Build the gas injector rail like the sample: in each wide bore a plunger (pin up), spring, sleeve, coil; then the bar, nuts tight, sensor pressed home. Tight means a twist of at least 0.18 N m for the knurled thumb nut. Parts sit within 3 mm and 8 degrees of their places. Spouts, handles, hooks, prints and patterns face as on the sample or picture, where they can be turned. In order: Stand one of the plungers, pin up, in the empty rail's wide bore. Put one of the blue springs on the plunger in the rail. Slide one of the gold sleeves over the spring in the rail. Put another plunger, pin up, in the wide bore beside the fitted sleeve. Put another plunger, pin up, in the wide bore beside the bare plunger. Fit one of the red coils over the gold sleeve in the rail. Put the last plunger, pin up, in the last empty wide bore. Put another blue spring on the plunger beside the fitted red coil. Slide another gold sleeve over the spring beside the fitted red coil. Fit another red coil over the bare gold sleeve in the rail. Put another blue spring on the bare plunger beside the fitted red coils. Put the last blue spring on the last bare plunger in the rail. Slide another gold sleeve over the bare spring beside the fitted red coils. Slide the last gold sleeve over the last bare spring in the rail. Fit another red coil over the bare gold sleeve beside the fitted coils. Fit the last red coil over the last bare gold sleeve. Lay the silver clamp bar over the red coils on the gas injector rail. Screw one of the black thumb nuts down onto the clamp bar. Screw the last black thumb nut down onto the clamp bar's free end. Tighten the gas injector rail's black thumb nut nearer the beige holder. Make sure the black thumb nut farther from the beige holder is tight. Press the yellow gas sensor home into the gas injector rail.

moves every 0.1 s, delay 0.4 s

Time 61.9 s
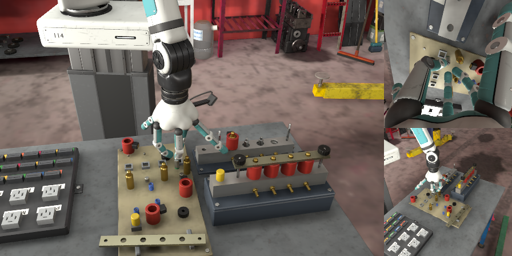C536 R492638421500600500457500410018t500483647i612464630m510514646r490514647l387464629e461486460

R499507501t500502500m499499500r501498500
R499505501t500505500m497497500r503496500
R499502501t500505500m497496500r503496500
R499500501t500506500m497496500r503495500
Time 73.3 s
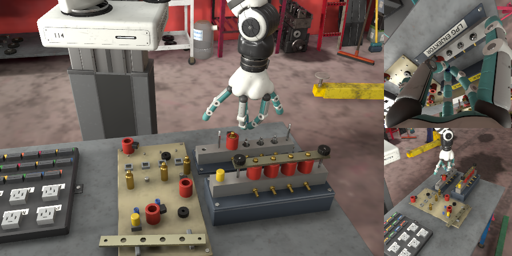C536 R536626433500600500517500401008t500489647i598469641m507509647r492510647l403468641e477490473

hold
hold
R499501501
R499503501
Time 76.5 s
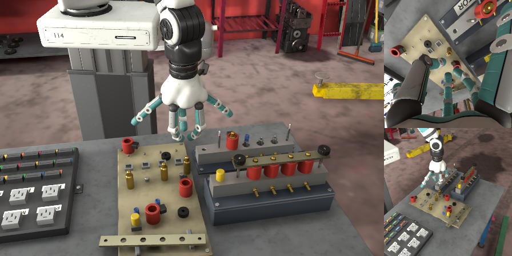C536 R494621416501600501514500401023t500480647i613463629m511516646r489516647l387463629e456479468

R469530488499501501500
R484522495
R494512499
R498504501
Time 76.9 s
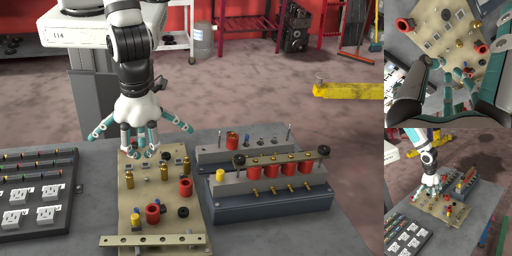C536 R471627406501600501512501401023t500480647i613463629m511516646r489516647l387463629e446480460

hold
R499499501
hold
R500500501
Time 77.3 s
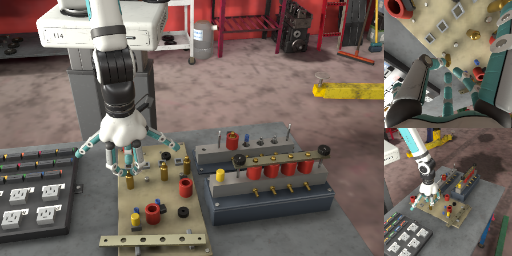C536 R465635403500600501512501401023t500480647i613463629m511516646r489516647l387463629e445485453

R500504501
R499509501
R499511501
R499510501
R499508501
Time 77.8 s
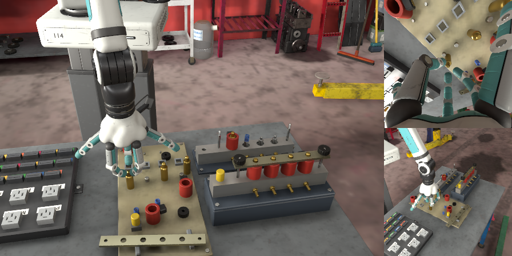C536 R465636403500600500512500401023t500480647i613463629m511516646r489516647l387463629e445486452

R499507500t500502500m499499500r501498500
R499505501t500506500m497496500r503495500
R499503501
Rt500506500m497496500r503495500
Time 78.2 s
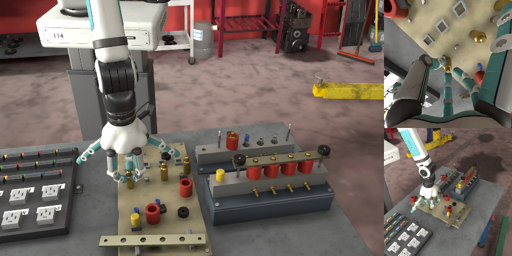C536 R465641403500600500512500401023t500480647i613463629m511516646r489516647l387463629e446489450

Rt500501499r501499499
Rt500504497i499500501m498498498r503497497l501500501
Rt500507495i495501504m497495496r504494495l505502504
Rt500510495i494502505m496494496r505493496l506502505
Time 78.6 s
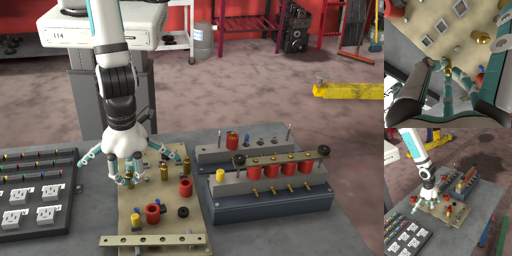C536 R465643403500600500512500401016t500484647i613463629m510513647r491513647l387463629e447490448

R499496501i494502505l506502505
R500492501i494502505l506502505
R502482502t500508496i494502505m495494496l506502505
R507472505i494502504r505493496l506502504
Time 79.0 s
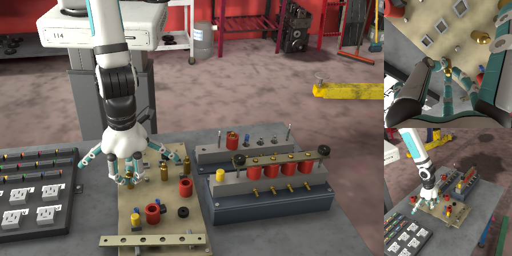C536 R465643403500600500512500401014t500486646i610464631m509512646r491512646l391464632e447490448

R520463510i494502504l506502504
R533459515500499500500i494502504l506502504
R544458519i493502504l507502504
R550460522500499500500i493502504l506502504
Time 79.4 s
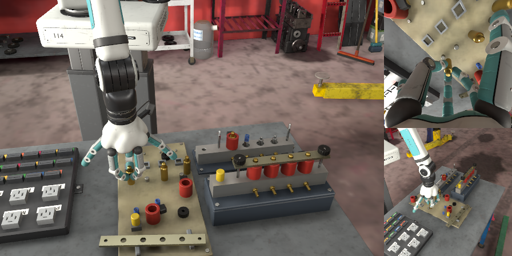C536 R465640403500600500512500401013t500486646i604466636m509512646r491512647l397466637e446488450

R553468523500499500500i493502503l505502503
R554478523501498500500
R554489523501498499500
R554496523
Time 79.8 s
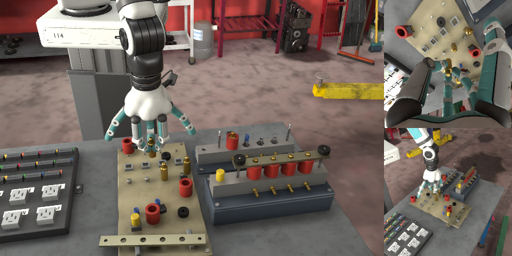C536 R481621410500600500513500401013t500486646i595469642m509512646r491512647l405469642e448479463

R554499523500499499500
R553501523
R551505523500498499500
R548511521
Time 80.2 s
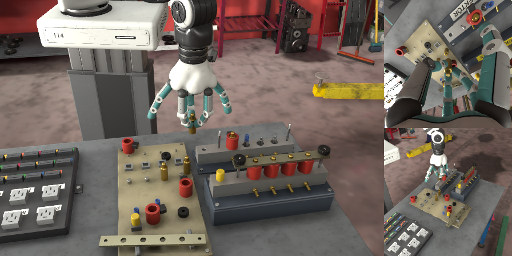C536 R504613420500600500515500401013t500486646i589471644m509512646r491512647l409470645e455477472

R538519516
R525523511
R512518506
R503510502
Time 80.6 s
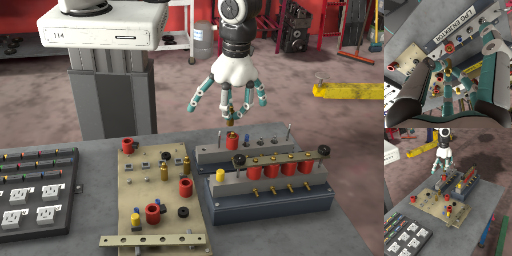C536 R527615430500600500517500401013t500486646i589471644m509512646r491512647l409470645e466481475

R499504501500499500500
hold
hold
hold
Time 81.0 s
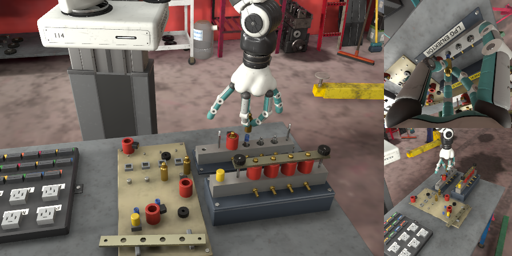C536 R537623434500600500517500401013t500486646i589471644m509512646r491512647l409470645e476488474

R498501501
R498503501
R499504501
R499504501
R499506501
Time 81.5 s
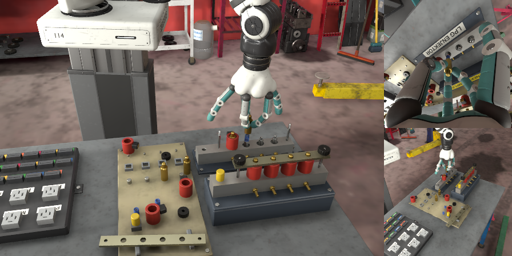C536 R537624434500600500518500402013t500486646i589471644m509512646r491512647l409470645e476489473

R499508500
R499508500
R499508501
R499508501
